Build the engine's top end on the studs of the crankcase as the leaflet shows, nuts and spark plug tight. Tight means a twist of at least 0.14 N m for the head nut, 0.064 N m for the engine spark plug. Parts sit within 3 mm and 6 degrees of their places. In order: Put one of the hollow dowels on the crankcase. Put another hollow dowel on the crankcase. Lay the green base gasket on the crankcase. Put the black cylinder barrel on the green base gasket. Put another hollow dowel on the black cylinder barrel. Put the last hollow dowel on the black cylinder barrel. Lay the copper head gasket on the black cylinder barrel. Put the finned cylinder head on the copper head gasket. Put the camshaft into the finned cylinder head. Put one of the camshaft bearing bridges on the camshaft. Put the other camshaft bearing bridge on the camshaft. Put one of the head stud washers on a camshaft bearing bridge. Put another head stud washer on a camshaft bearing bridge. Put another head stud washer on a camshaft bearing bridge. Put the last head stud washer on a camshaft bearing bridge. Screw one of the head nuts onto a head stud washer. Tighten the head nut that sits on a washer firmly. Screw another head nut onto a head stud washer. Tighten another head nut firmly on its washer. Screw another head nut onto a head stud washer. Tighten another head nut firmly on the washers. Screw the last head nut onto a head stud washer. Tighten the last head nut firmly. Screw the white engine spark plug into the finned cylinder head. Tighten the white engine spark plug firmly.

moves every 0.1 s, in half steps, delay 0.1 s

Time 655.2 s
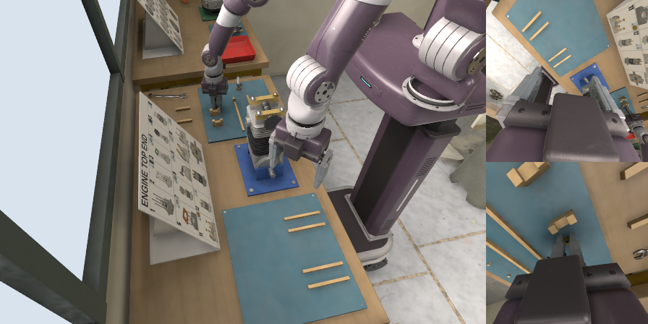C548 R472696500501600500401501512012e510581494 L527628356499600500417499556094e567516375

R503468497
R506456491500498500500
R512442478500488500500
R518432465500476500500
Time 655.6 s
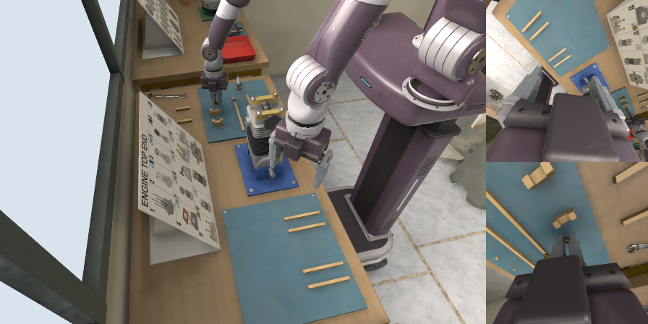C548 R472688499501600500401501510012e511575494 L527628356499600500417499556094e567516375

R524430451501468498500
R526432441501466498500
R528432437501464498500
R530430436499462498500
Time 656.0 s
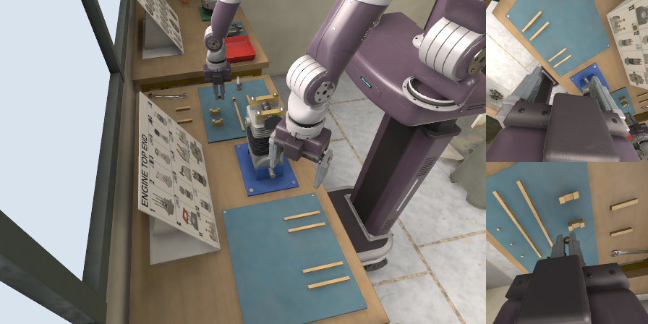C548 R477674488500600501401500487012e513559487 L527628356499600500417499556094e567516375

R530430436499462498500
R532432436499462498500
R531432434499462498500
R531432434499462498500
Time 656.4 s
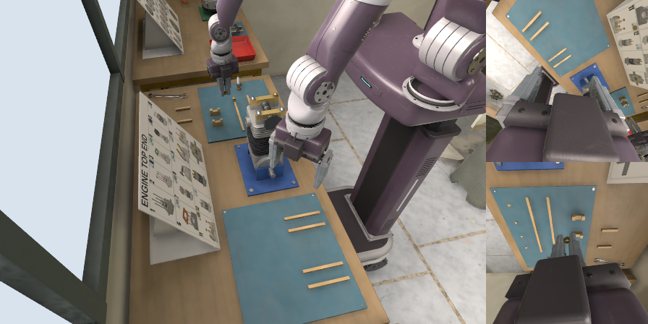C548 R483659474501600501408501460012e519545478 L527628356499600500417499556094e567516375

R530432436500462500500
R530430436500462500500
R530430436499462498500
R530432436499462498500
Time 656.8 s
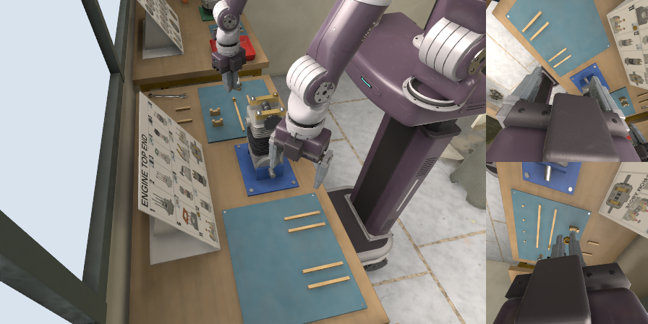C548 R489644460500600501423501436012e528532470 L527628356499600500417499556094e567516375

R530432436499462498500
R528432435499462498500
R529432433499462498500
R531436434501462498500
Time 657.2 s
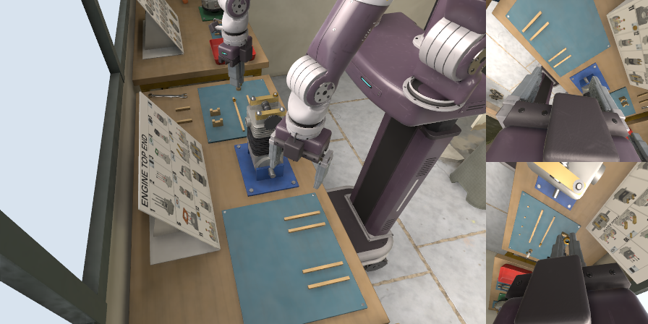C548 R495630446500600501444501417012e538523465 L527628356499600500417499556094e567516375

R532444430500462500500
R535454427498462499500
R536468423499462498500
R536482421499462498500
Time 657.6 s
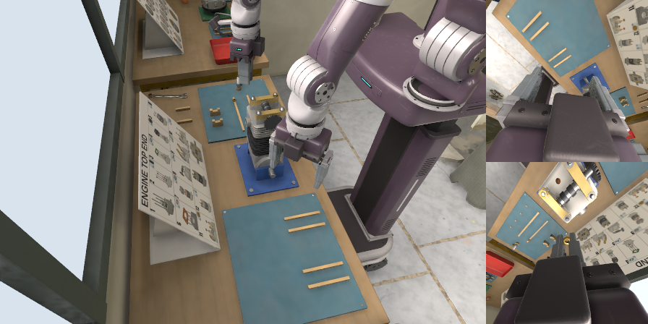C548 R502619431500600501469501405012e546517460 L527628356499600500417499556094e566516375

R533504426498462499500
R528522437498462499500
R520536456498462499500
R514542473498462499500
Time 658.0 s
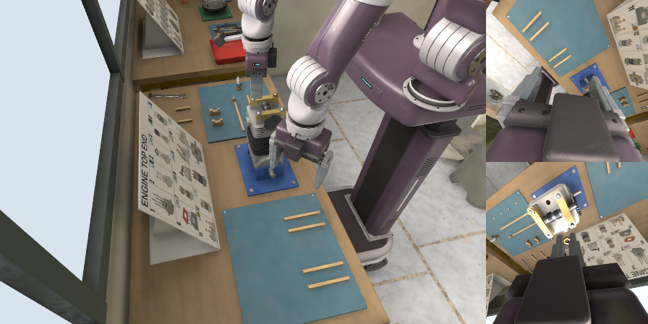C548 R508621416501600502497502400012e548519452 L527628356499600500417499556094e566516375

R507536489498466499500
R502526499498472501500
R501514502500484500500
R501504502500494500500
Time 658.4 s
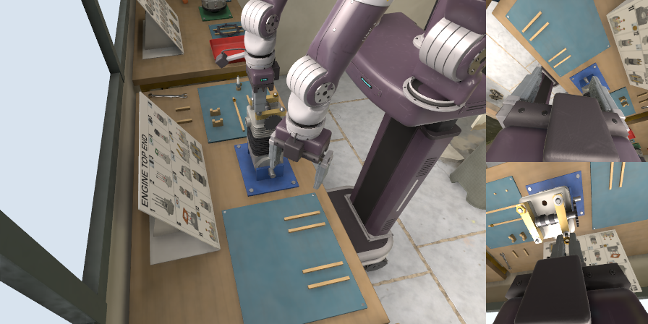C548 R509629414501600501520501402012e547524448 L527628356499600500417499556094e567516375

hold
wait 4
R503498505
hold
R501498502
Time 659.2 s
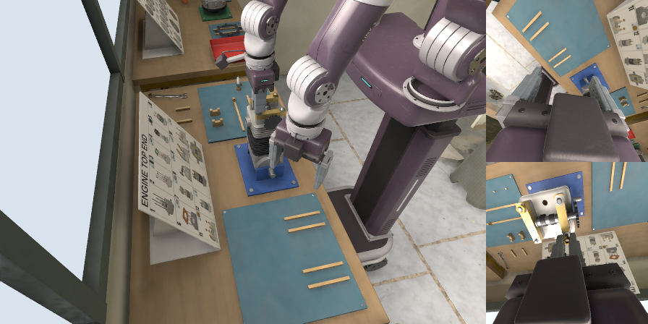C548 R509629414501600501521501402012e546524448 L527628356499600500417499556094e567516375

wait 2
R501500502
R501502502
R503504503
R503506503
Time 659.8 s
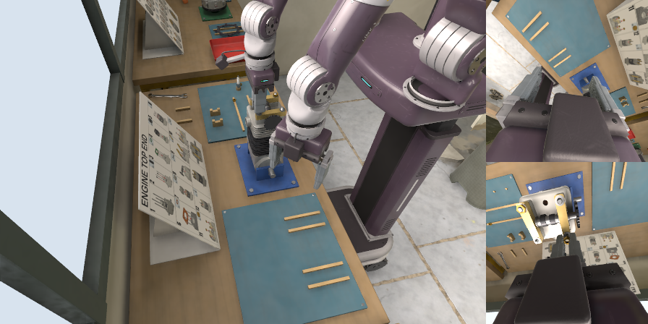C548 R509629414501600501521501402012e546524448 L527628356499600500417499556094e567516375

R501508502499500502500
R501506502
R501504502
R501502502500506500500
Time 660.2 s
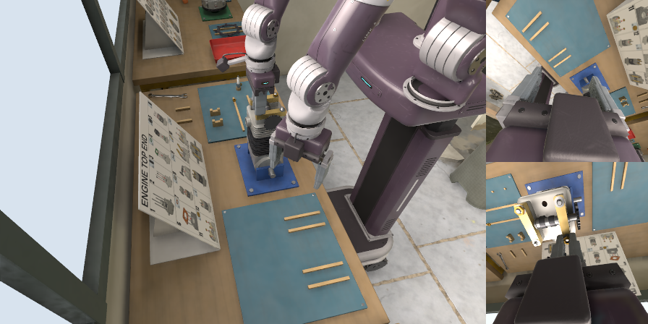C548 R509631414500600501521501402012e546525447 L527628356499600500417499556094e567516375

R501500502500544500500
R501500502500584500500
R501500504500602500500
R501500504500604500500
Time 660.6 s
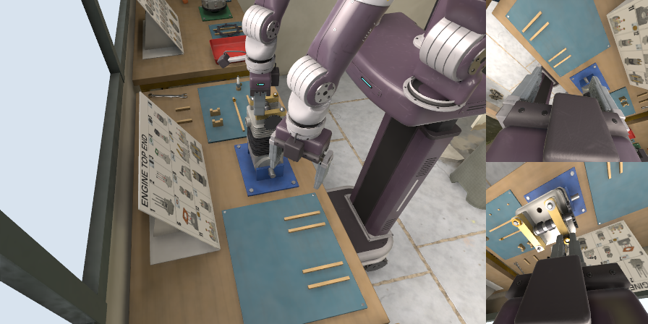C548 R509631414500600501489501401012e546525447 L527628356499600500417499556094e566516374

R501500504500604500500
R501500504500606500500
R501500504500606500500
R501500504500604500500
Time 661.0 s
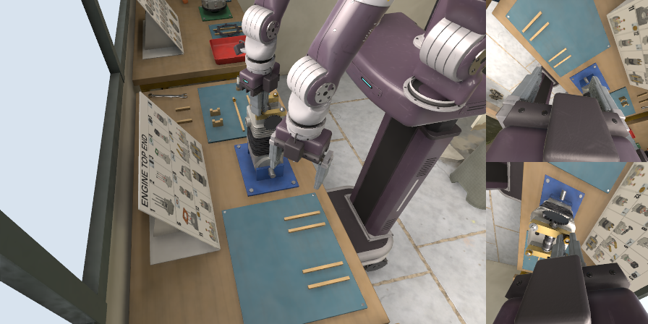C548 R509631414500600501422501438012e546525447 L527628356499600500417499556094e566516375

R501500504500604500500
R501500504500606500500
R501500504500606500500
R501500504500604500500
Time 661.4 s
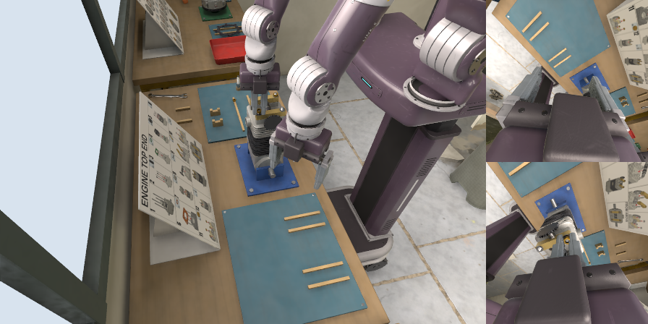C548 R509631414500600501401500512012e546525447 L527628356499600500417499556094e566516375

R501500504500604500500
R503500505500604500500
R503500505500604500500
R503500503500606500500
